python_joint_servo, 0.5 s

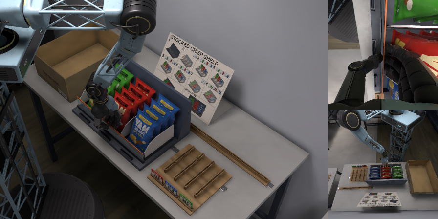R joints -1 83 14 127 15 -34 -58, 376 143 53, 4 10 -99, 68 73 10, 0, tips 0 -12 176, 30 9 178, 0 10 178, -30 11 177. Torso joints 911. Base. Camera 718 -1113 1472, -5 69 -72, 100 7 0
arm.servo_j([-0.025, 1.445, 0.249, 2.218, 0.270, -0.586, -1.005])
arm.gripper.move(0.000)
arm.move_thumb(0.000, -0.012, 0.176)
arm.move_index(0.030, 0.009, 0.178)
arm.move_middle(0.000, 0.010, 0.178)
arm.move_ring(-0.030, 0.011, 0.177)
torso.move(0.911)
base.move(0.000, 0.000, 0.000)

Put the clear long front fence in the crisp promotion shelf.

arm.servo_j([-0.045, 1.469, 0.244, 2.207, 0.279, -0.625, -0.999])
arm.move_thumb(0.000, -0.003, 0.172)
arm.move_index(0.030, 0.003, 0.175)
arm.move_middle(0.000, 0.004, 0.176)
arm.move_ring(-0.030, 0.006, 0.176)
